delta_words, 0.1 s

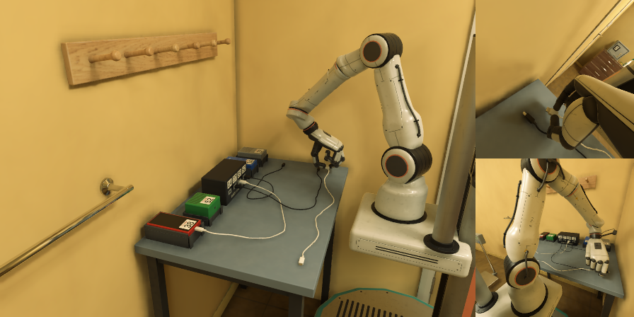R 373 593 1396, 0 100 0, 99 0 -13, 1, tips 22 50 154, 26 83 156, 9 63 89, -15 60 80, -31 59 73. Base. Camera 620, -1 36 93, 100 2 0

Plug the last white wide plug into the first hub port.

R left 32 up 21 near 25 ccw 7 close 1t505524486i505476485m500500500r500500500l501500500 B500500500
